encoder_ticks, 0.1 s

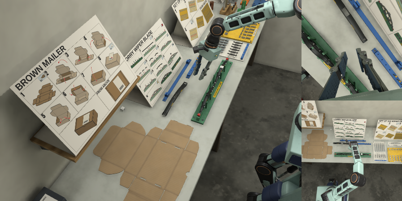R joints 62 54 58 93 -44 49 -59, 576 -183 961, 21 13 -97, 90 -41 14, 30. Torso joints 402. Base. Camera 257 858 1926, 35 -58 -73, -89 -45 -7
2753,2659,2707,3111,1548,2609,1375,30,402,0,0,2048

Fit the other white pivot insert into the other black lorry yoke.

2700,2641,2682,3153,1539,2505,1532,30,401,0,0,2048
